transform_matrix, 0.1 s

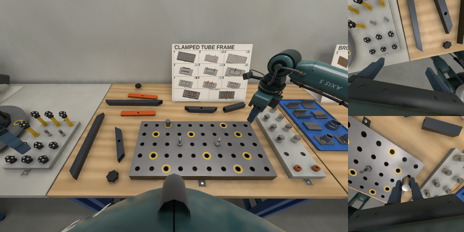R 478 -302 981, 0 0 -100, 70 -72 0, 23. L 320 431 1054, 0 0 -100, -44 -90 0, 110. Base. Head 0 45. Camera 111 0 1351, 71 0 -71, 0 -100 0
right matrix: 0.716 0.698 -0.001 0.478 0.698 -0.716 0.003 -0.302 0.002 -0.003 -1.000 0.981; gripper: 0.023
left matrix: 0.900 -0.435 -0.001 0.320 -0.435 -0.900 -0.002 0.431 0.000 0.002 -1.000 1.054; gripper: 0.110
base: 0.000 0.000 0.000
head: 0.000 0.785

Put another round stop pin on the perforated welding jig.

right matrix: 0.714 0.700 0.004 0.502 0.700 -0.714 0.005 -0.252 0.006 -0.001 -1.000 0.975; gripper: 0.000
left matrix: 0.900 -0.435 -0.001 0.320 -0.435 -0.900 -0.003 0.431 0.000 0.003 -1.000 1.054
head: -0.002 0.785
